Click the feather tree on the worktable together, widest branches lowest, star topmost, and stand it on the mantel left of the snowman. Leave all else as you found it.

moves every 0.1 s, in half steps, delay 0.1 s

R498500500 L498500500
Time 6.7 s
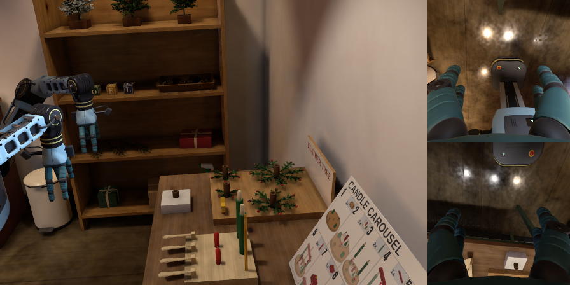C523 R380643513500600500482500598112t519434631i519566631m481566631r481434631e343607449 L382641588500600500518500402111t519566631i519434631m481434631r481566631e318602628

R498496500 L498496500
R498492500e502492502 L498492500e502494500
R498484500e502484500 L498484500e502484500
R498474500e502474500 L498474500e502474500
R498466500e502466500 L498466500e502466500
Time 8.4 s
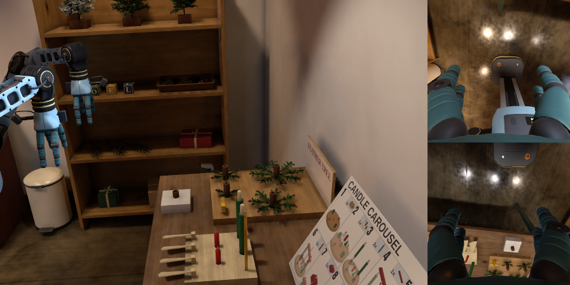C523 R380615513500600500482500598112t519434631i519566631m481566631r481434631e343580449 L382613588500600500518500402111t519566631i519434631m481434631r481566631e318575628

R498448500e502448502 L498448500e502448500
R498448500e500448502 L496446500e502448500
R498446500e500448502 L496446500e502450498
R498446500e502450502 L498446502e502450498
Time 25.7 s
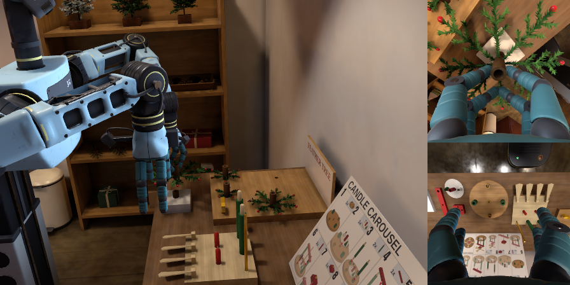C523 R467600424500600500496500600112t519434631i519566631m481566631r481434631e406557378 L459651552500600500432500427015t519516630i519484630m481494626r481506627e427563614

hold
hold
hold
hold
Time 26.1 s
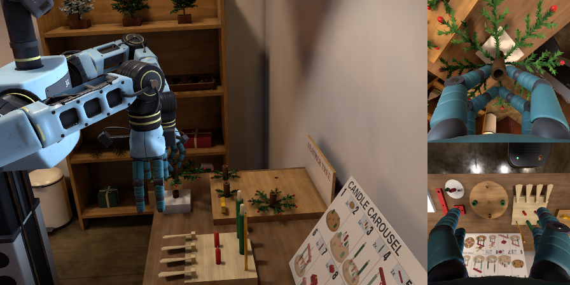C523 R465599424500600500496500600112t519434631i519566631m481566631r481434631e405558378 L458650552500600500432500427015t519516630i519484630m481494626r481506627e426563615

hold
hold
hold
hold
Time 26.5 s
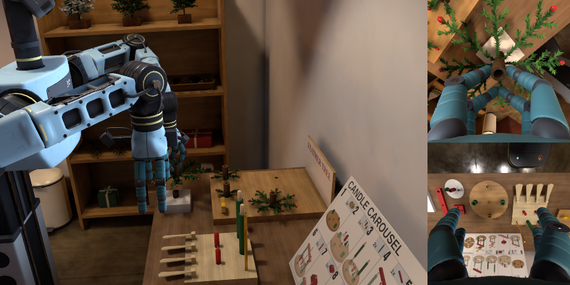C523 R466599424500600500496500600112t519434631i519566631m481566631r481434631e405558378 L458650552500600500432500427015t519516630i519484630m481494626r481506627e426563615

L497504501
L497510501
L496512500
L495512502
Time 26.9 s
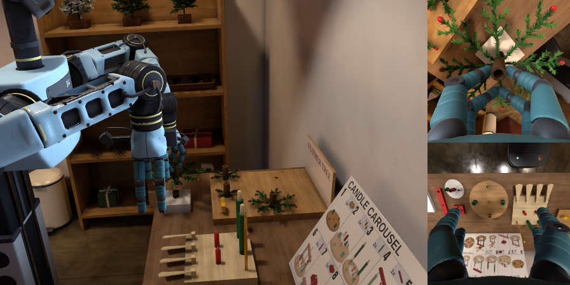C523 R466599424500600500496500600112t519434631i519566631m481566631r481434631e405558378 L458651552500600500432500427015t519516630i519484630m481494626r481506627e427563614

L495512502
L495512502
L495512502
L496512500e503512499
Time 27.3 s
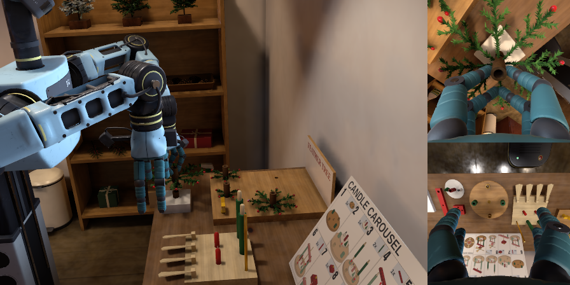C523 R465599424500600500496500600112t519434631i519566631m481566631r481434631e405558378 L457654553500600500432500426015t519516630i519484630m481494626r481506627e427564614

L496510500e499518502
L495510502e500518500
L495512502e500514500
L495512502e500510500
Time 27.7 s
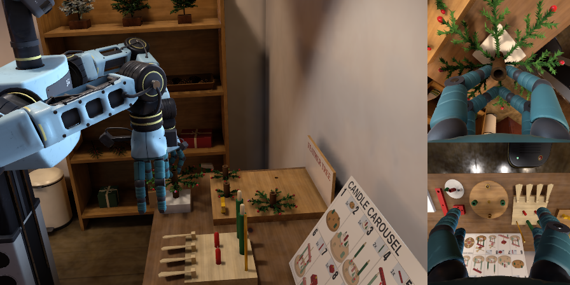C523 R466599424500600500496500600112t519434631i519566631m481566631r481434631e405557378 L457656553500600500432500427015t519516630i519484630m481494626r481506627e427566615

L496514500
L497512501
L498510499
L497512501
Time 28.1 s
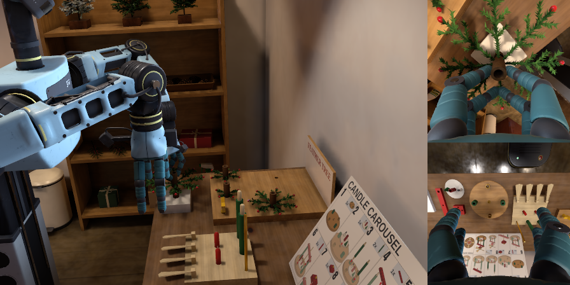C523 R466599424500600500496500600112t519434631i519566631m481566631r481434631e405558378 L457658553500600500432500427015t519516630i519484630m481494626r481506627e427568614

L497512501
L497512501
L497512501
L498512499
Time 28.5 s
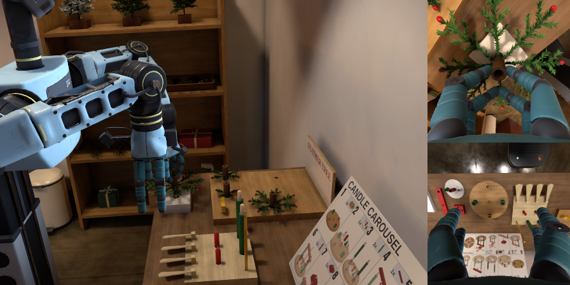C523 R466599424500600500496500600112t519434631i519566631m481566631r481434631e405558378 L456661553500600500432500426015t519516630i519484630m481494626r481506627e428569614

L498512499
L498512499
L497512501
L497510501
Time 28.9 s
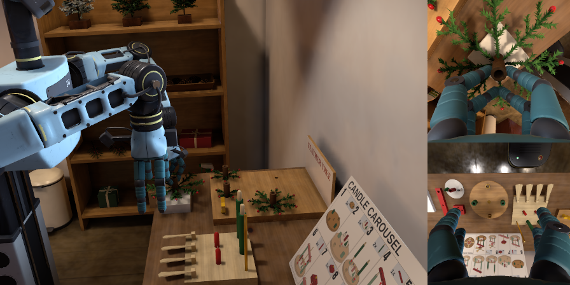C523 R465599424500600500496500600112t519434631i519566631m481566631r481434631e405558378 L456663552500600500432500427015t519516630i519484630m481494626r481506627e428570613

L497498501
hold
hold
hold
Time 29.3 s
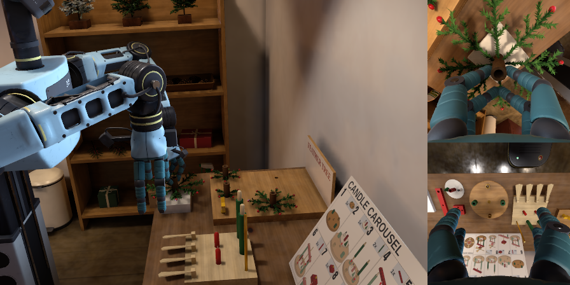C523 R466599424500600500496500600112t519434631i519566631m481566631r481434631e405558378 L456663552500600500432500426015t519516630i519484630m481494626r481506627e428570613

hold
hold
L499502502t500478489i500535478m500523485r500477485
L499508502t500469482i500545465m500533473r500467473
L497514501t500469481i500545464m500534472r500466472
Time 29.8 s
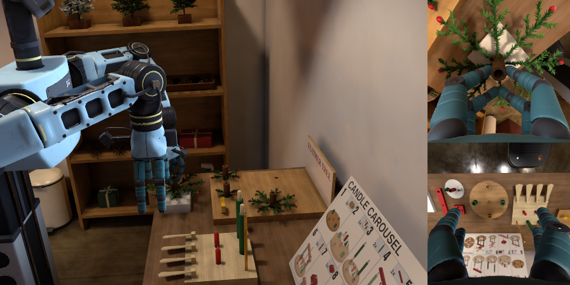C523 R465599424500600500496500600112t519434631i519566631m481566631r481434631e405558378 L456663552500600500432500427014t519515630i519485630m481495626r481505626e428570613

L497518501t500469481i500545464
L499520502
L499520502
L498522504
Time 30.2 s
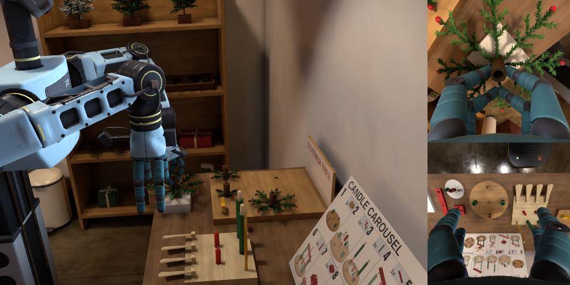C523 R465599423500600500496500600112t519434631i519566631m481566631r481434631e406557378 L456663552501600499432500427013t518514629i519485630m481495626r481505626e428571613

L498522504
L498522504
L498524504
hold
L498524504
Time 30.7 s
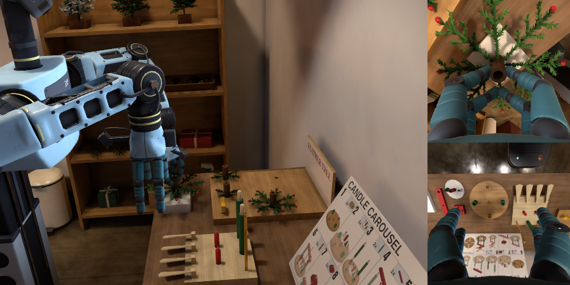C523 R465599423500600500496500600112t519434631i519566631m481566631r481434631e406557378 L457664552502600499432501427013t518514629i519485630m481495626r481505626e428571614

hold
hold
L498524504
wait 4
L498524504
hold
hold
L501496503t500484493i500527486m500519488r500481488
L499490502t500501500i500501500m500499500r500501500
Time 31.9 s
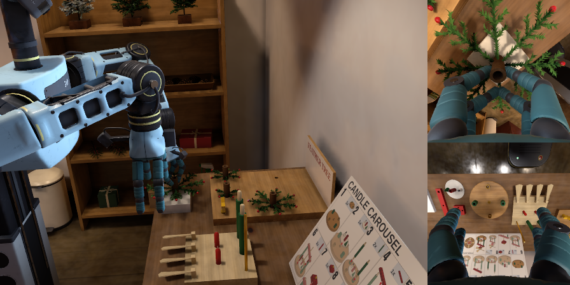C523 R465599423500600500496500600112t519434631i519566631m481566631r481434631e406557378 L456664552503600499432501427013t518514628i519484630m481495626r481505626e428571614

Lt500502500i500498500m500498500r500502500
Lt500503500i500496500m500496500r500504500
L496496500502500501500t500503500i500496500m500497500r500503500
Lm500497500r500503500
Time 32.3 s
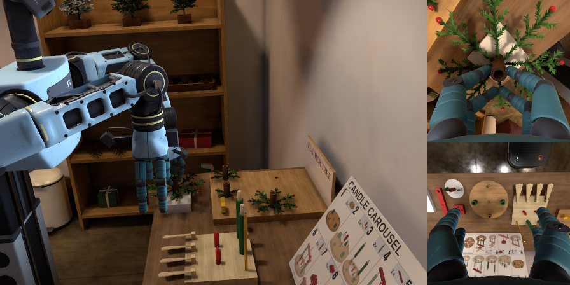C523 R466599424500600500496500600112t519434631i519566631m481566631r481434631e406558378 L457663552500600499432500427019t518518629i519482630m481493627r481508627e428571613

Lm500493501r500507501
Lt500502501i500498500m500490503r500510503
Lt500502501i500498500m500489503r500511503
Lt500503502m500491503r500509503
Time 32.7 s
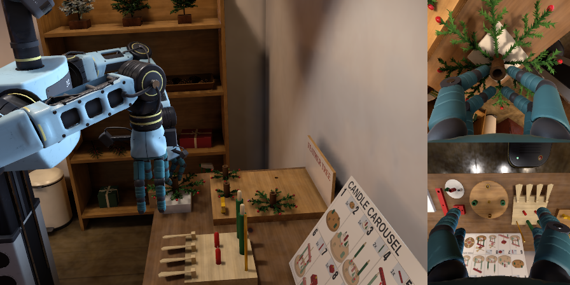C523 R465599424500600500496500600112t519434631i519566631m481566631r481434631e405558378 L457663552500600500432500427024t518520629i519479631m481487628r481513628e429570613

Li500498500m500494502r500506502
Lt500502501m500496501
Lr500502501
hold
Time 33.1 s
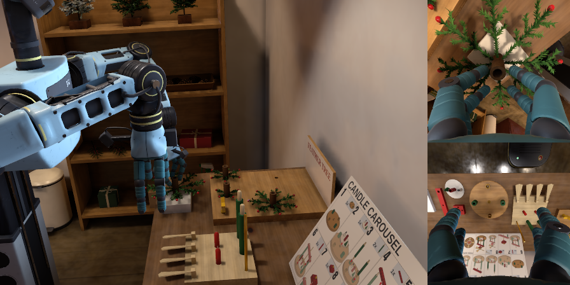C523 R465599424500600500496500600112t519434631i519566631m481566631r481434631e405558378 L457663552500600500432500427030t518523631i519477631m481477631r481523631e429570613

Lr500501500
hold
hold
L497502501
hold
hold
L497500501
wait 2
L497478501t500501500i500499500m500498500r500501500
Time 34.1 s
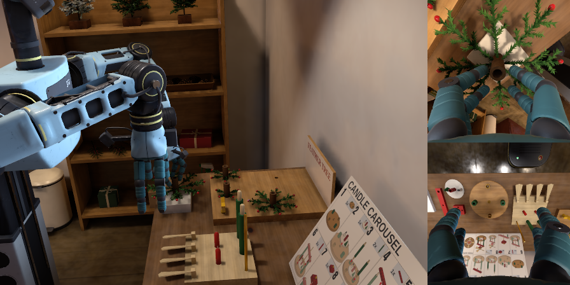C523 R466599424500600500496500600112t519434631i519566631m481566631r481434631e405558378 L456663552500600500432500427030t518523631i519476631m481477631r481523631e429571613

L500454500t500503500i500497500m500497500r500503500
L512434495
L530430486m500498500r500503500
L562454471t500501500
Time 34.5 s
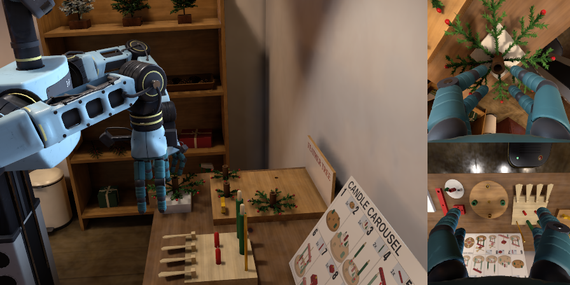C523 R465599424500600500496500600112t519434631i519566631m481566631r481434631e405558378 L457656552500600500432500427034t518525631i519475631m481475631r481525631e427568614

L589482458t500501500i500499500m500499500
L605504448e571504424
L609510446t500501500i500499500m500499500r500501500e565508421
L608514447m500499500e562516415
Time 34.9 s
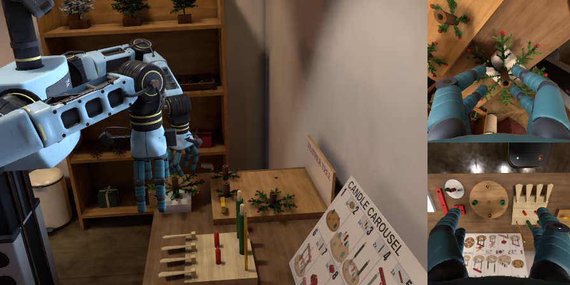C523 R466599424500600500496500600112t519434631i519566631m481566631r481434631e405557378 L471651546499600500432500427037t518527631i519473631m481474631r481527631e435566606

L607514449t500501500m500499500r500501500e554524413
Re502500501 L599518452e546528414
L589522458
L568526468
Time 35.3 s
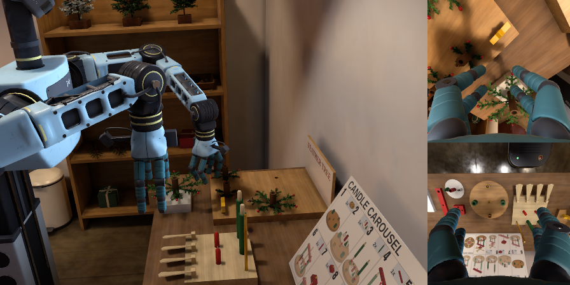C523 R465599423500600500496500600112t519434631i519566631m481566631r481434631e405558378 L490654536499600500432499427038t518527631i519473631m481473631r481527631e446570591

L546530481
L522524491
L507512499
hold
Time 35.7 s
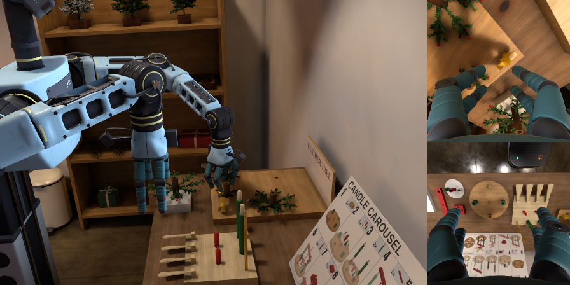C523 R466599423500600500496500600112t519434631i519566631m481566631r481434631e405558378 L501659531499600500432500427038t518528631i519473631m481473631r481528631e449575581

hold
hold
hold
B506500500
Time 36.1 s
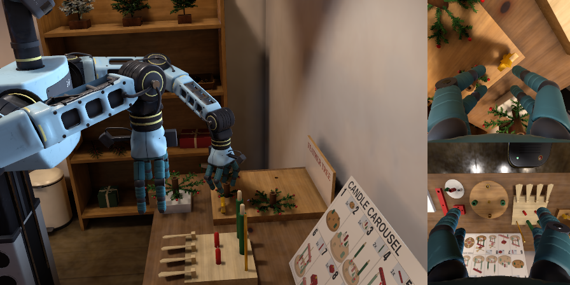C523 R465599423500600500496500600112t519434631i519566631m481566631r481434631e405558378 L501659531500600500432500427038t518528631i519473631m481473631r481528631e449575581

B517500500
B529501501
B538501501
B545501501
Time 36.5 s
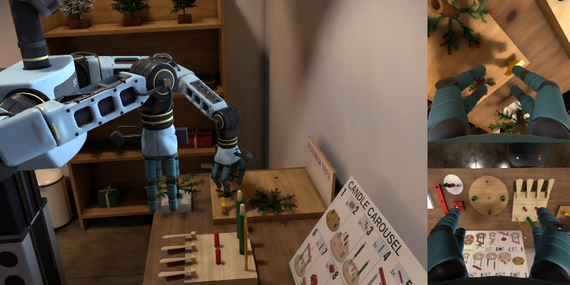C523 R473599424500600500496500600112t519434631i519566631m481566631r481434631e412557379 L508658532501600500432501426038t518528631i519473631m481473631r481528631e456575581

B547501501
B546501501
B542501501
B534501501
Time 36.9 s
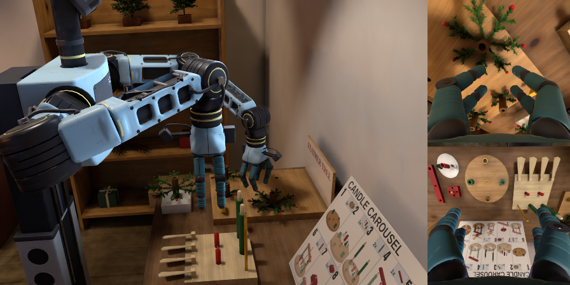C523 R495600426500600500496500600112t519434631i519566631m481566631r481434631e432558380 L530659534500600500433500426038t518528631i519473631m481473631r481528631e475575583

B524501501
B512500500
hold
hold
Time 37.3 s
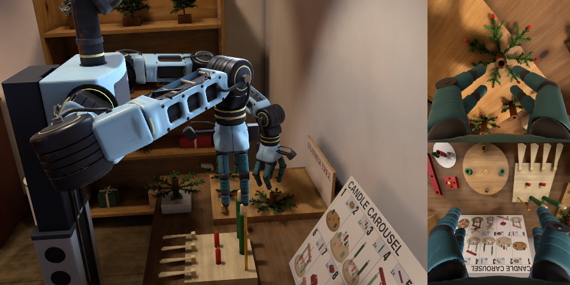C523 R504600427500600500495500600112t519434631i519566631m481566631r481434631e443558380 L539659535500600500433500426038t518528631i519473631m481473631r481528631e486575584

hold
hold
hold
hold
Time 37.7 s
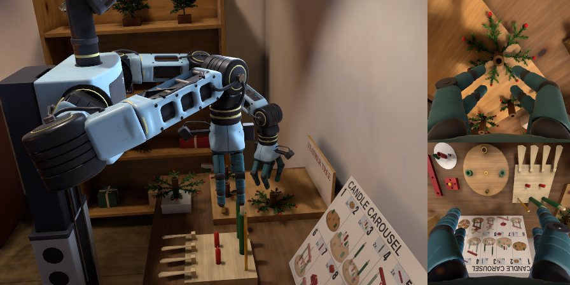C523 R503599426500600500496500600112t519434631i519566631m481566631r481434631e443558380 L538659534500600500432500426038t518528631i519473631m481473631r481528631e486575583

hold
hold
hold
hold
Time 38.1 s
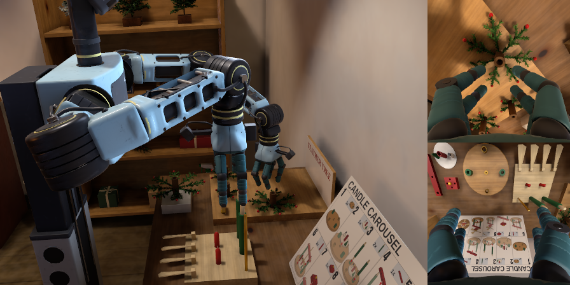C523 R503599426500600500496500600112t519434631i519566631m481566631r481434631e443558380 L538659534500600500433500426038t518528631i519473631m481473631r481528631e486575583

hold
L499516502t500499500i500501500m500501500r500499500
L497532501t500495499i500507499m500507499r500493499
L496546500t500496500i500503500m500503500r500496500
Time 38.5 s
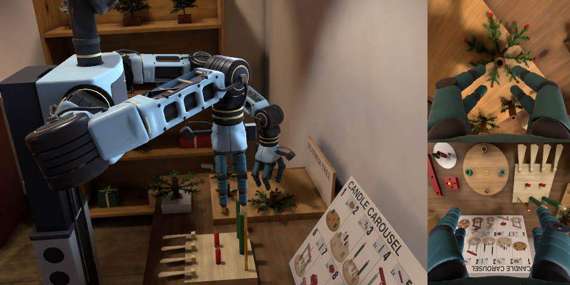C523 R503599426500600500496500600112t519434631i519566631m481566631r481434631e443558381 L538661534500600500432500426038t518527631i519473631m481473631r481527631e486575583

L497550501t500495499i500506499m500506499r500493499
L497544501t500499501i500501501m500501501r500499501
L497536501t500495499i500508499m500508499r500492498
L496520503t500500501i500499501m500499501r500501501
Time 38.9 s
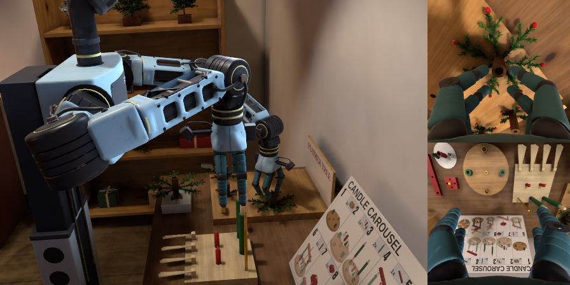C523 R503599426500600500496500600112t519434631i519566631m481566631r481434631e443558381 L538669534500600500433500426028t518523631i519478630m481478631r481522631e486580581

Lt500501500r500502500
hold
Lt500495500i500504500m500504500r500496500
Lt500495500i500505500r500496500
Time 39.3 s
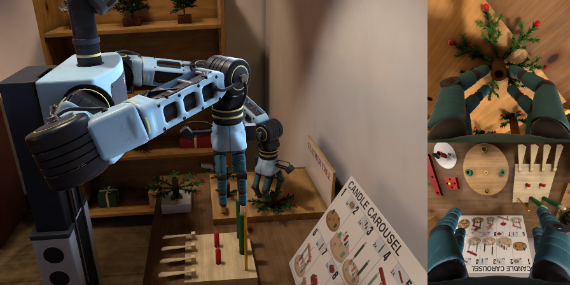C523 R503599426500600500496500600112t519434631i519566631m481566631r481434631e443558381 L538671534500600500433500426029t518523631i519478631m481478631r481522631e486582580

Lt500495500
Lt500495500i500505500m500505500r500496500
Lt500499500i500501500m500501500r500499500
Lt500494498i500510497m500509497r500491497
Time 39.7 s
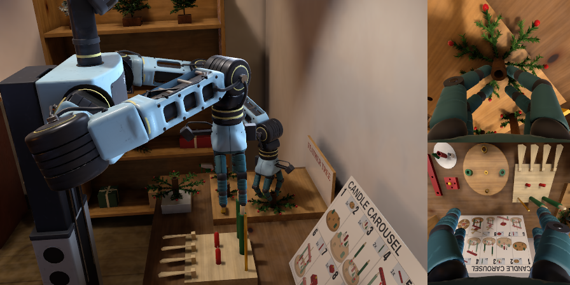C523 R503599426500600500496500600112t519434631i519566631m481566631r481434631e443558381 L538671534500600500433500426018t518517631i519482631m481484631r481517631e486582580

Lt500489495i500519492m500516493r500483493
Lt500485493i500524489m500522490r500478490
Li500523489m500516492r500484492
Lt500485494i500524488m500512494r500488494
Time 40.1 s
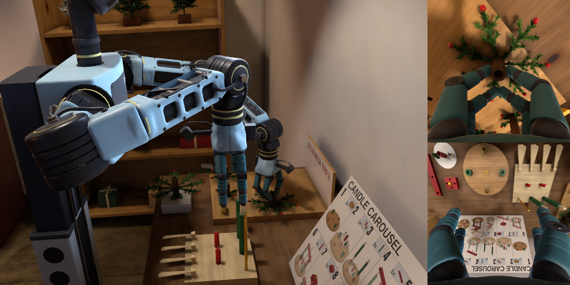C523 R503599426500600500496500600112t519434631i519566631m481566631r481434631e443558381 L538671534500600500433500426015t518515630i519484631m481495627r481506627e486582580

Li500525488
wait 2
L499480502
L499458502
L499430502
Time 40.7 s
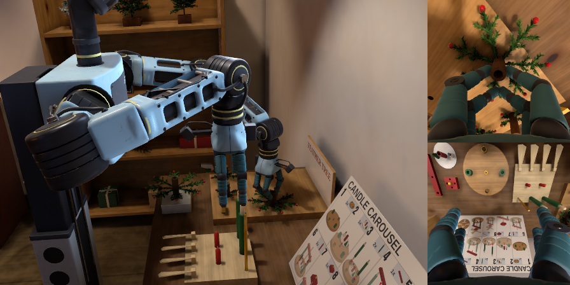C523 R503599426500600500496500600112t519434631i519566631m481566631r481434631e443558381 L538669534500600500433500426015t518515630i519484631m481495627r481506627e486581580

L496408503
L496388503
L493378505
L472386515
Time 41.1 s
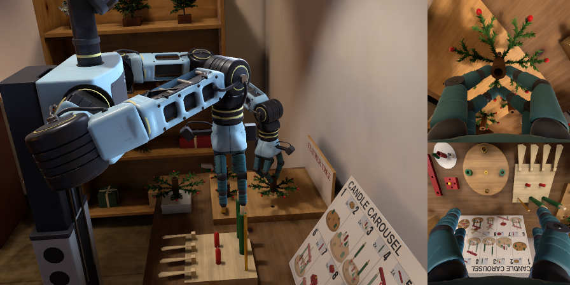C523 R503599426500600500496500600112t519434631i519566631m481566631r481434631e443558381 L538653534501600500432500426015t518515630i519484631m481495627r481506627e486573585

L445404528
L415440546499502502500e459454580
L395474556
L383498561
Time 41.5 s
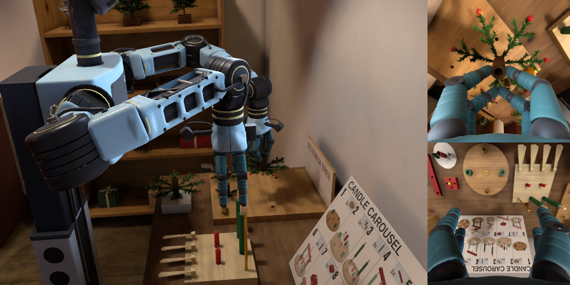C523 R503599426500600500496500600112t519434631i519566631m481566631r481434631e443558381 L528637539501600500432501427015t518515630i519484631m481495627r481506627e481563595

L380506562
L385508557
L394510553
L415516542
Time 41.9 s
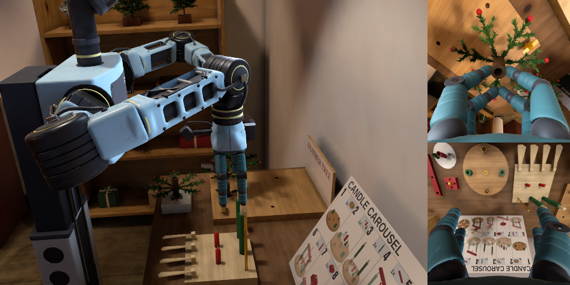C523 R503599426500600500496500600112t519434631i519566631m481566631r481434631e443558381 L507638550501600499432500427015t518515630i519484631m481495627r481506627e470561611

L440522530
L467518516
hold
L495502502
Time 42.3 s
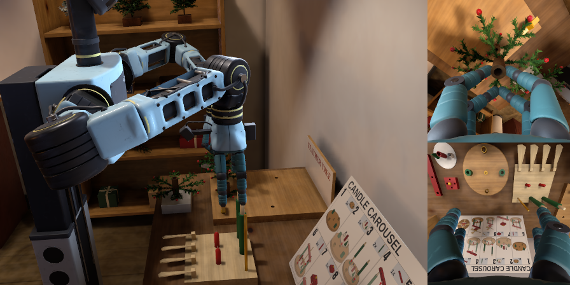C523 R503599427500600500496500600112t519434631i519566631m481566631r481434631e443558381 L498641555500600499432500427015t518515630i519484631m481495627r481506627e462563619

hold
hold
B499500500
B492500500
B478500500
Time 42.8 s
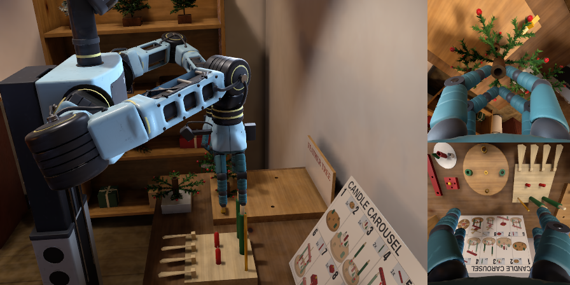C523 R503599426500600500496500600112t519434631i519566631m481566631r481434631e443558381 L497641555500600500432500427015t518515630i519484631m481495627r481506627e461564619

B463500500
B451500500
B445500500
B443500500
